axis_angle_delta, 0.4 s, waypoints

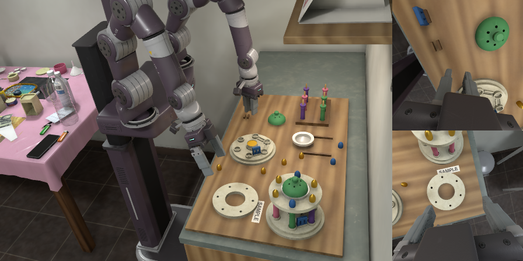R 348 -305 197, 37 -15 -92, -7 -99 13, 94. L 360 133 92, 0 -1 -100, 88 -47 0, 24. Base. Camera 673 -1109 944, -34 74 -58, 94 31 -14

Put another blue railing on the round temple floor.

right position: 0.0 0.0 0.0; rotation: -0.95 -0.09 -0.29 0.1
left position: -3.6 11.9 -2.4; rotation: 0.02 0.00 1.00 27.7
base: 0.0 0.0 0.0
